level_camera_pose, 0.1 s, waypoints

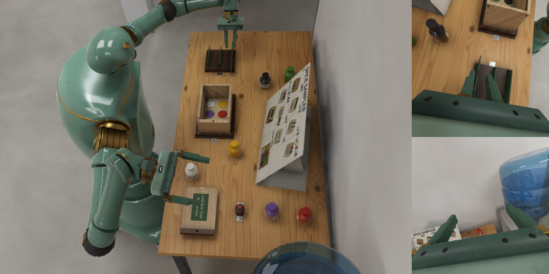R -88 929 485, 97 17 -17, -19 9 -98, 110. L 9 1287 1360, -4 86 -50, -99 2 12, 24. Base. Camera 2264, -7 83 56, 100 8 0
R478732371597517483481509402110 L502822590496586450401502512024 B500500500

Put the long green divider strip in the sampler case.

L503829595497592460400500509024 B500499499
